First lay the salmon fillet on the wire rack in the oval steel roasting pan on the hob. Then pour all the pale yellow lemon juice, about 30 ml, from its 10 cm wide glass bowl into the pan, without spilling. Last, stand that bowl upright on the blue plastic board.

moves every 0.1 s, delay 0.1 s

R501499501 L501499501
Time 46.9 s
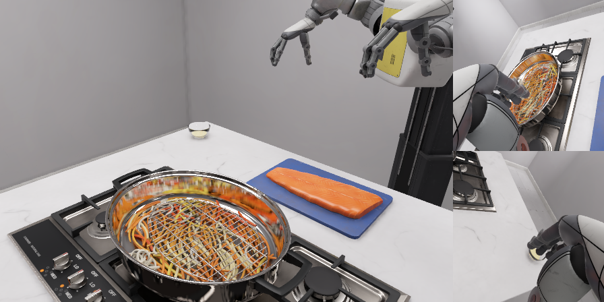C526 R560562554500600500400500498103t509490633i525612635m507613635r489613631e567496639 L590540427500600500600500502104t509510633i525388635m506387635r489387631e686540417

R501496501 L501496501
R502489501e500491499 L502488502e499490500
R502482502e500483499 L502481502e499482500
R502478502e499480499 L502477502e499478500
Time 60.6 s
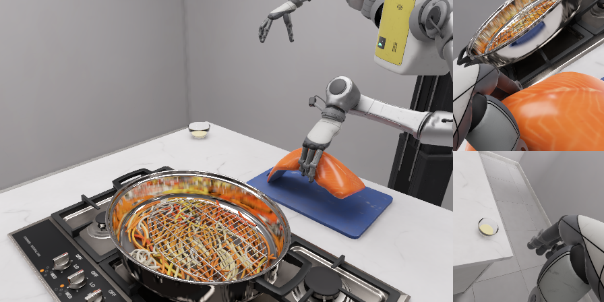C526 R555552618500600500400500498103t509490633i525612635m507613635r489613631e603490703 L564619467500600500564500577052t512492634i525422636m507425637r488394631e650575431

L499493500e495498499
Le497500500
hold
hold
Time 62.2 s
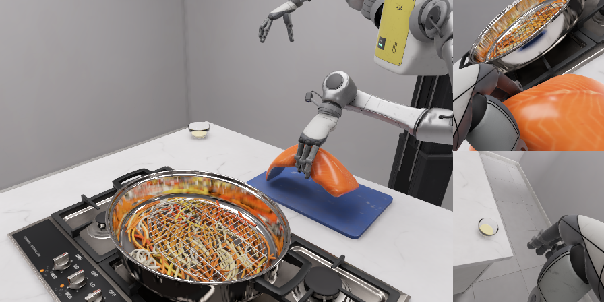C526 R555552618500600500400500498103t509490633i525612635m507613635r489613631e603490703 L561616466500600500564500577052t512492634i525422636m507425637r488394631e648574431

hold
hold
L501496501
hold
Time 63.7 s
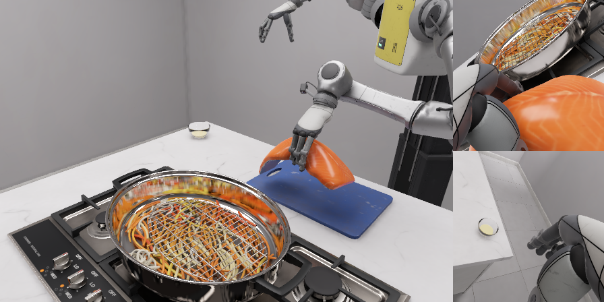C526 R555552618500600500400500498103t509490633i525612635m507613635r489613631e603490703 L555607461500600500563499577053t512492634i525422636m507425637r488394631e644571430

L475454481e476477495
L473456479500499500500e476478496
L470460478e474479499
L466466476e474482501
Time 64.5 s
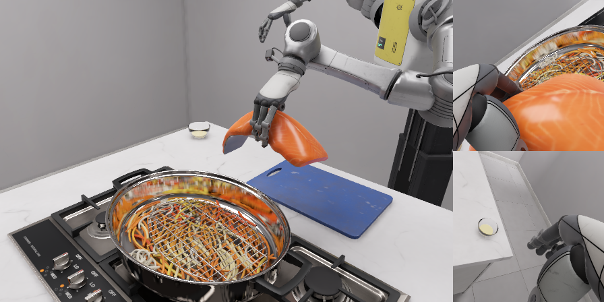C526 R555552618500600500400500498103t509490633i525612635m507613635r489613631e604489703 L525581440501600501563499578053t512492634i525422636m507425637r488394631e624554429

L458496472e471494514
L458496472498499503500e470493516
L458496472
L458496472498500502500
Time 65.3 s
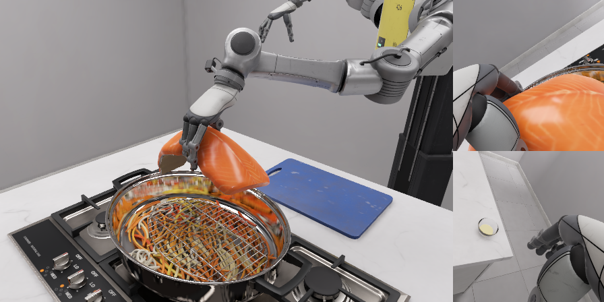C526 R555552618500600500400500498103t509490633i525612635m507613635r489613631e604489703 L487584414497600499562503578053t512492634i525422636m507425637r488394631e596546445

L489540492
L503546494
L512546492
L519543487
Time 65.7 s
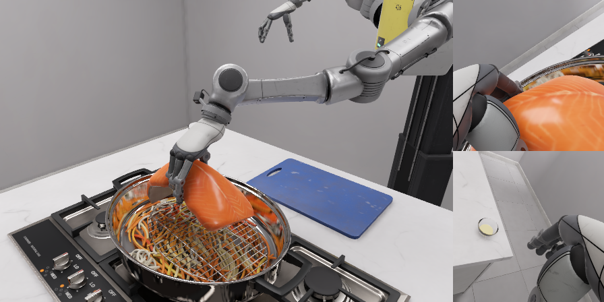C526 R555552618500600500400500498103t509490633i525612635m507613635r489613631e604489703 L483602409495600498562505578053t512492634i525422636m507425637r488394631e588549455

L522537485
L520530487
L514524492
L508519498
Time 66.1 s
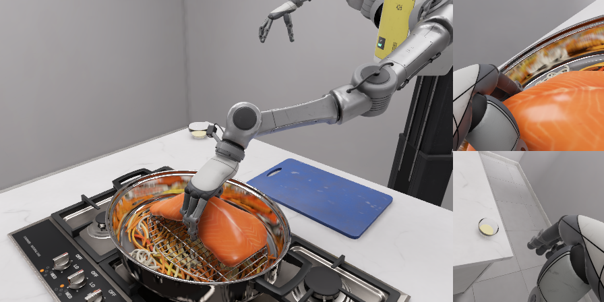C526 R556551618500600500400500498103t509490633i525612635m507613635r489613631e604489703 L490619403495600497562505578053t512492634i525422636m507425637r488394631e592558455

L505514502
L503506503
hold
hold
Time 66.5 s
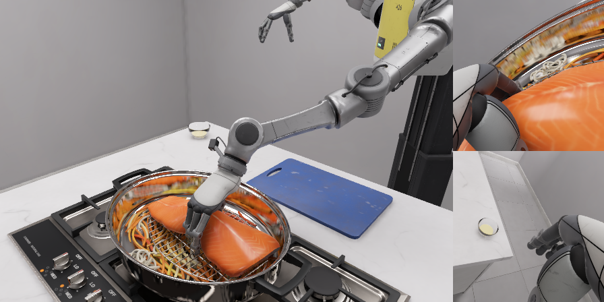C526 R555552618500600500400500498103t509490633i525612635m507613635r489613631e604489703 L490626402495600497562506578052t512492634i525422636m507425637r488394631e591560458

hold
hold
hold
L504495503
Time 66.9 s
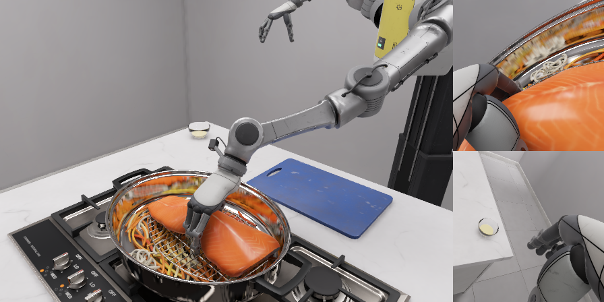C526 R555552618500600500400500498103t509490633i525612635m507613635r489613631e604489703 L491626402495600497562506578052t512492634i525422636m507425637r488394631e590560459

hold
L504497502t501491500i500503499m500504498r500499500
Lt499507501i500484499m500484499r500490496
Lt496528494i500462493m500455491r500479490
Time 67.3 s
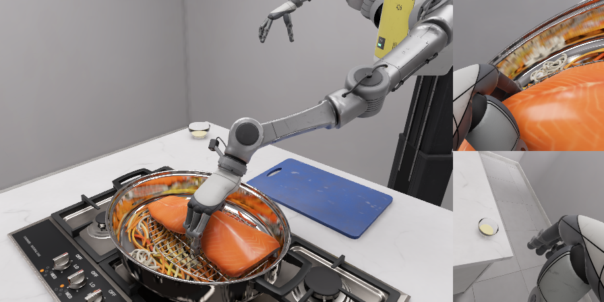C526 R555552618500600500400500498103t509490633i525612635m507613635r489613631e604489703 L491626402495600497562506578054t511493634i526421636m507424637r488393631e591560459

Lt496533489i499454487m499448485r500476487
L503496502t497526485i499465486m499462484
Lt499515486i499474485m499481489r500490494
Lt499512488i500490494
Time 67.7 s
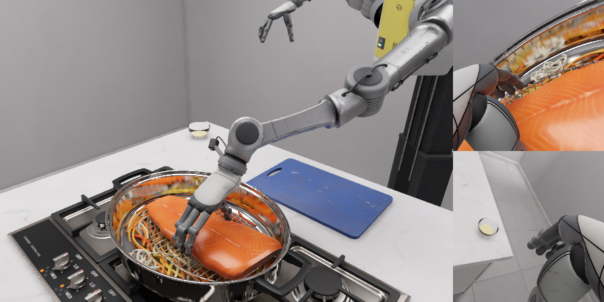C526 R556552618500600500400500498103t509490633i525612635m507613635r489613631e604489703 L491625402495600497562506578104t508521626i525370623m507369622r488368618e590560459

Lt499514489i500498499m500499499
Lt498517490i500504502
Lt499512491
Lt499507493
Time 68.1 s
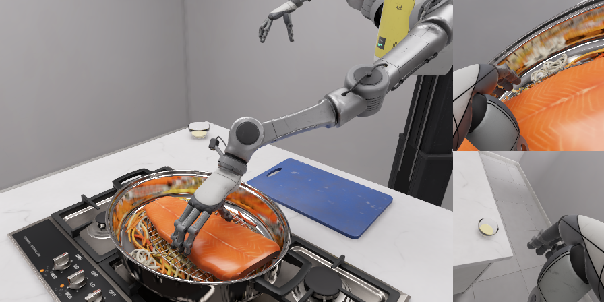C526 R555552618500600500400500498103t509490633i525612635m507613635r489613631e604489703 L491625402495600497562506578104t507525624i525366620m506366620r488365617e590560459

Lt499507496
hold
hold
hold
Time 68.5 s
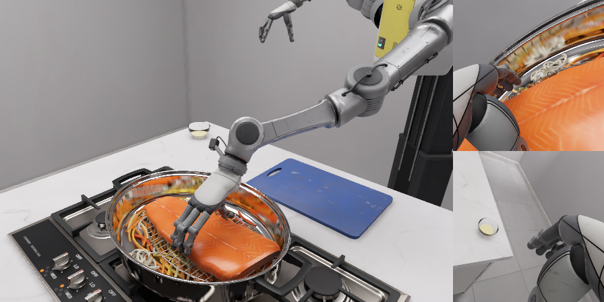C526 R556552618500600500400500498103t509490633i525612635m507613635r489613631e604489703 L491625402495600497562506578104t506532619i525366620m506366620r488365617e590560459

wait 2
L503497502
L503494502
L503488502e503496493
L503481502e506493488
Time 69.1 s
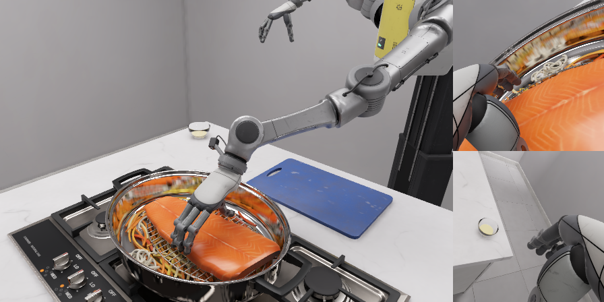C526 R555552618500600500400500498103t509490633i525612635m507613635r489613631e604489703 L491624402495600497562506578104t506533619i525366620m506366620r488365617e591560458

L503470501e507491487
L503463501e506489488
L502462501e503486490
L502467501
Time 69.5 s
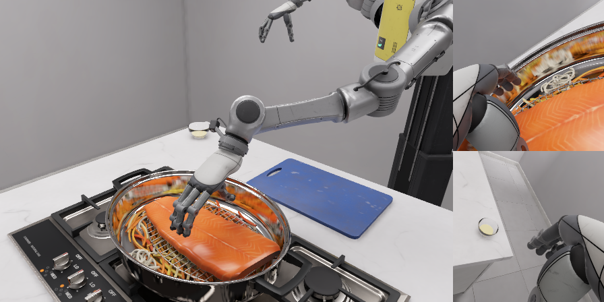C526 R556552618500600500400500498103t509490633i525612635m507613635r489613631e604489703 L491612402495600496562506578104t506533619i525366620m506366620r488365617e595557450

L502480501
hold
hold
hold
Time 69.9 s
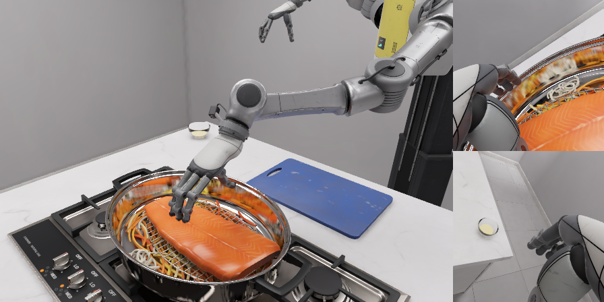C526 R556552618500600500400500498103t509490633i525612635m507613635r489613631e604489703 L491605402495600497562506578104t506533619i525366620m506366620r488365617e597553447

L501493514501502501500t500499501i500499500r500502501
L500486529503503502500t500497505i500503503m500504504r500505504
L499484541504504502500t500495506i500504504r500506504
L498484548505505503500t500495504i500505504m500505504r500505504
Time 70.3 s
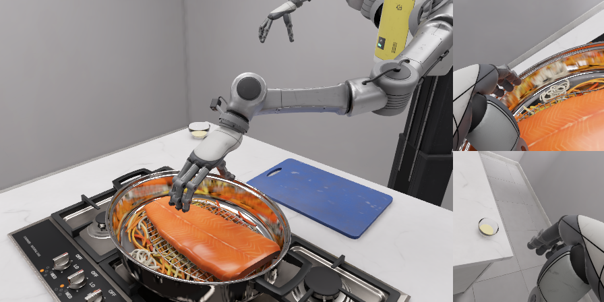C526 R555552618500600500400500498103t509490633i525612635m507613635r489613631e604489703 L490602410493600499564505577104t506530623i525367621m506367622r488368619e599554445

L498488552506506503500t500496502i500505504m500505504r500504503
L498493554507506503500
L497497554507506503500e499508505
L497500554507507503500e497508507
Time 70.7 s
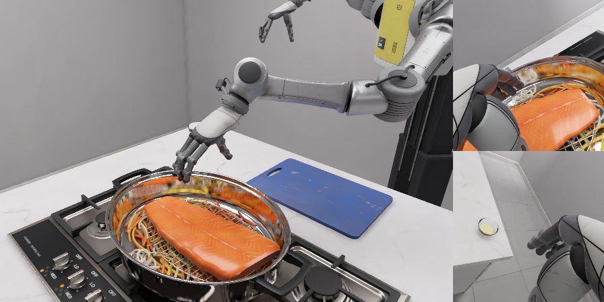C526 R556552619500600500400500498103t509490633i525612635m507613635r489613631e604489703 L489598429489599507569503572104t507526626i525373625m506373626r488373622e603558444

L497501554507507502500e496510510
L497501554506506503500t499499500i500504501m500502500e494511512
L497501553506506503500i501500500m500500499
L497501553507507503500i500499500m500499500
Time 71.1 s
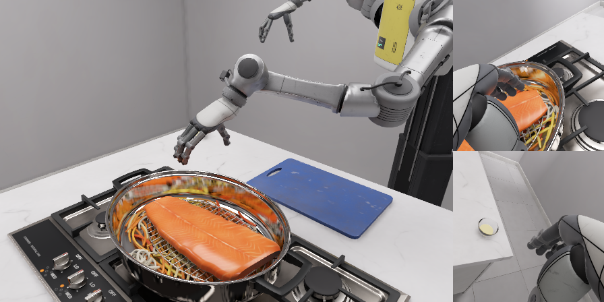C526 R556552618500600500400500498103t509490633i525612635m507613635r489613631e604489703 L487598452486598517576500565104t507525626i525374626m506374627r488373623e603562447

L497501553507506503500
L497501553506506503500
L497502553506506503500
L497503552506506503500e491510517
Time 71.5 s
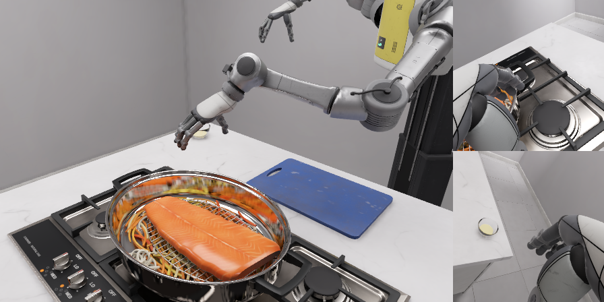C526 R556552619500600500400500498103t509490633i525612635m507613635r489613631e604489703 L485599479483595528582498557104t507524627i525373626m506373627r488373623e600568453

L497504553506506503500e491510519
L497505551506506503500e491511521
L497506552506506503500e492511523
L498507552506506503500
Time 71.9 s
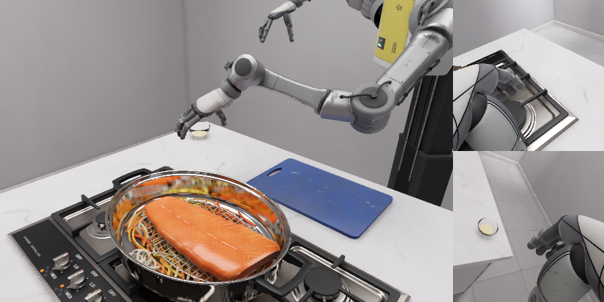C526 R555552619500600500400500498103t509490633i525612635m507613635r489613631e604489703 L483602502482591537587497549104t507524627i525373626m506373627r488373623e597572461

L497508552506506503500
L497510551506505503500
L497510551505505504500
L497511551505505504500
